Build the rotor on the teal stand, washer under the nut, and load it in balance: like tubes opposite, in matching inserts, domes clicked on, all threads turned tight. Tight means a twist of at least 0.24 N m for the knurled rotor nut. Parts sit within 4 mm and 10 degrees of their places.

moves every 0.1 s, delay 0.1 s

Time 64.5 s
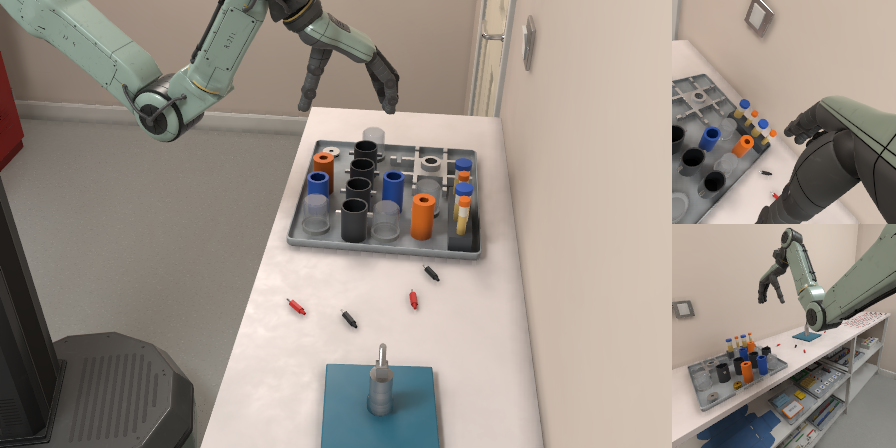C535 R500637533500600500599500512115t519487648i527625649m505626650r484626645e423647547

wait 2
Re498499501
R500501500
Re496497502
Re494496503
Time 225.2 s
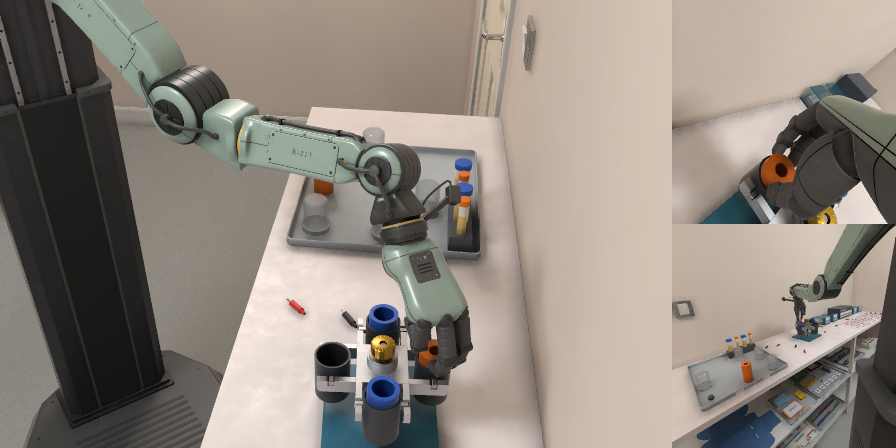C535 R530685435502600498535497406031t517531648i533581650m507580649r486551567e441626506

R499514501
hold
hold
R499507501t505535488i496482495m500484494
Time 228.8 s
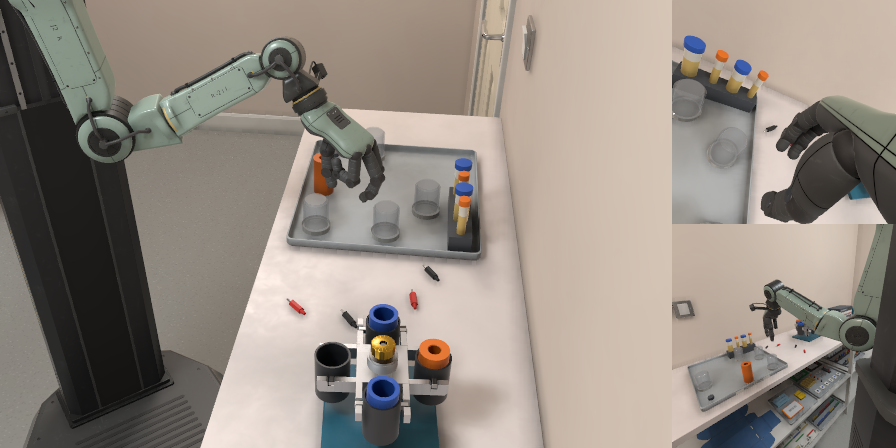C535 R502683541500600498586499448055t519519649i530593650m508593649r487549579e394657546

R486505551501490500500
R486505551501490501500
R486505552501491501500
R486505551501491500500
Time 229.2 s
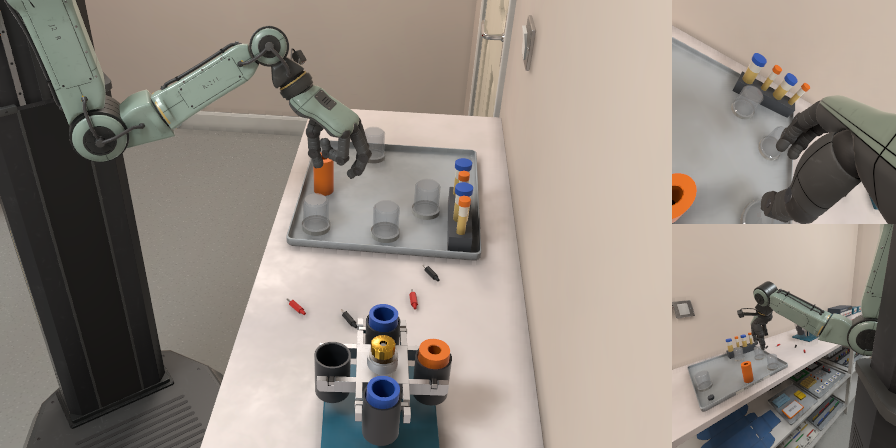C535 R495685566500600499593500463055t519519649i530593650m508593649r487549579e389658548

R487505548501491500500
R489504539501493501500
R493503528501495501500
R497502515
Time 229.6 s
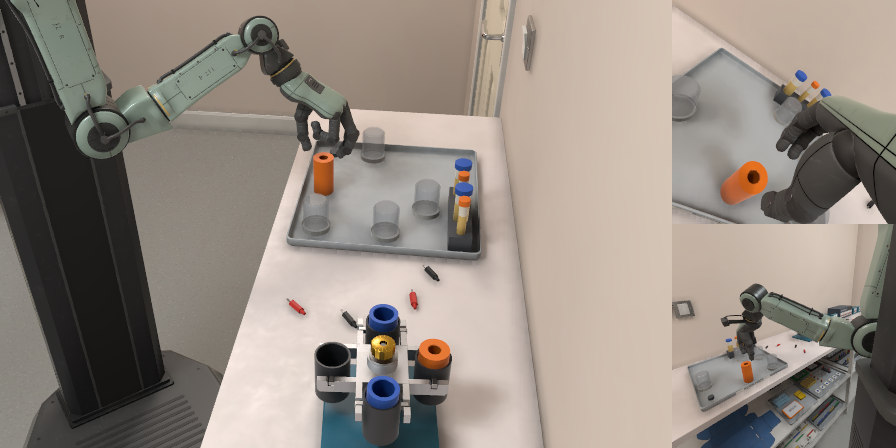C535 R490687585500600499596500474055t519519649i530593650m508593649r487549579e388657550

R499501505501499500500
hold
hold
R501508499
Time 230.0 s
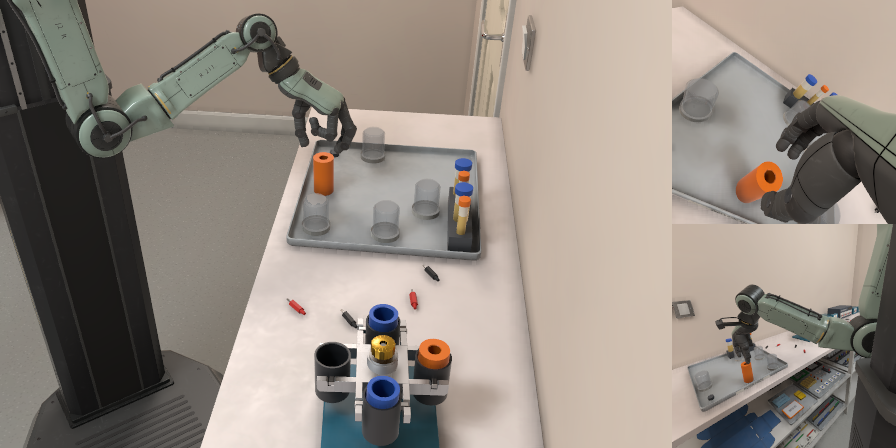C535 R490687588500600500597500475055t519519649i530593650m508593649r487549579e388657551

R502516498
R501520498
R500518499
R500511500
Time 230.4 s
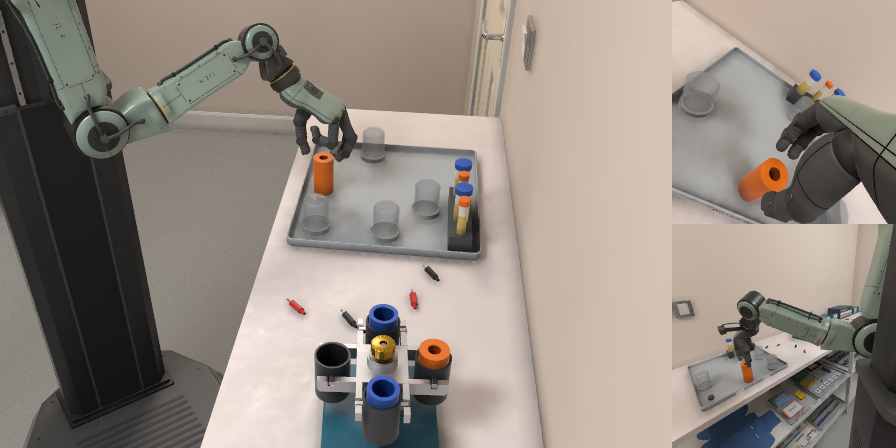C535 R490694587500600500597500475055t519519649i530593650m508593649r487549579e387658549

hold
hold
hold
Rt500504500i500497500m500497501
Rt500505500i500495500m500496501
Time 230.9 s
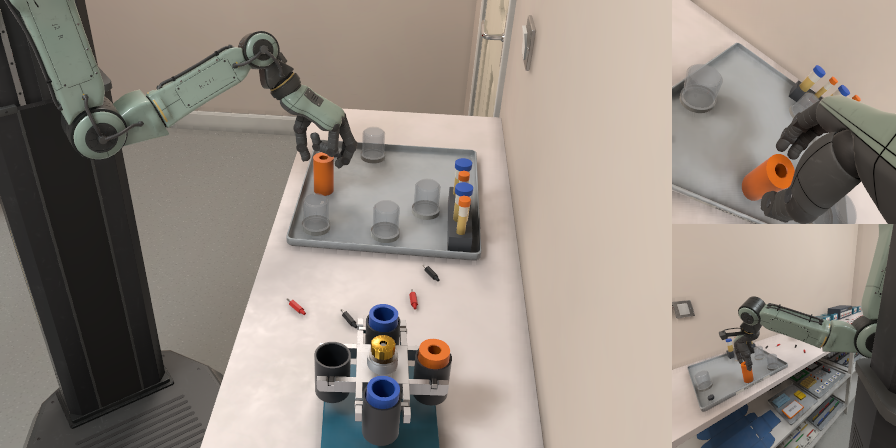C535 R490696587500600500597500475055t519519649i530593650m508593649r487549579e387658549

Rt500505500m500495500
Rt500505500i500495500m500495500
Rt500504500i500495500m500495500
Rt500504500i500495500m500495500
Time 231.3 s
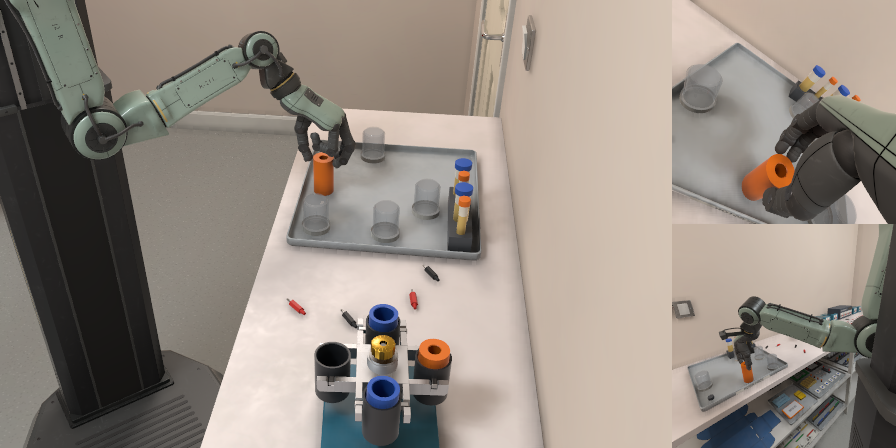C535 R490696587500600500597500475043t519525649i530587650m508587650r487549579e387658549

Rt500505500i500495500m500495500
Rt500501500i500495500m500495500
Rt501508498i500497499m500496498
Rt502526493i499489497m499489496r500500497
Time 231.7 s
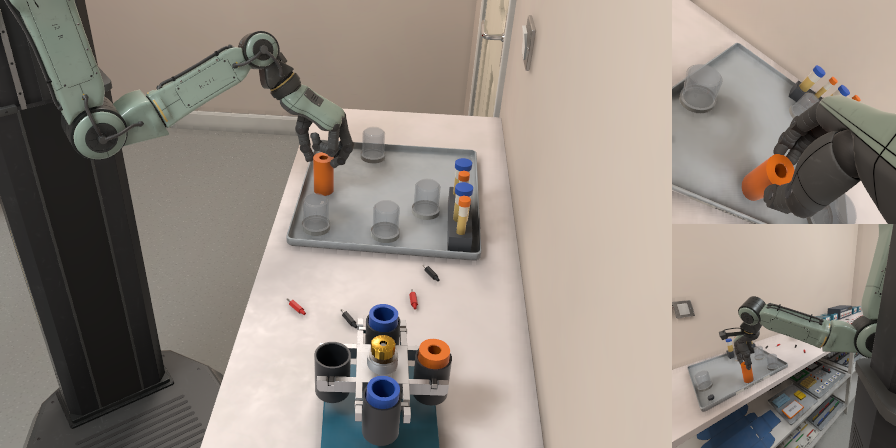C535 R490696587500600500597500475037t519526649i531582650m508582650r487549579e387658549

Rt504543484i498482494m499482492
Rt505546481i497478493m499479491r500500496
R500493499t505545481i497477492m499477490r500500497
R500482498r500500497
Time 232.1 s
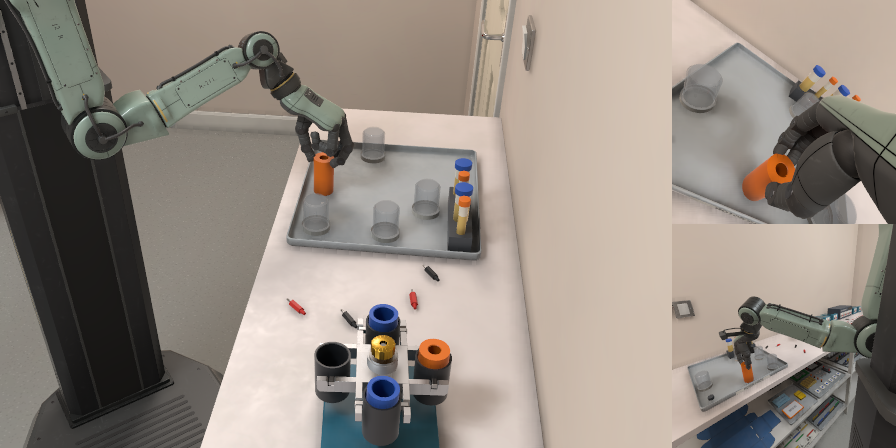C535 R490696587500600500597500475032t520531648i531582650m508582650r487549576e387658549

R500471490500502500500r500500497
R501463479500504500500r500501497
R501463468500506501500
R502468459500508501500r500501497
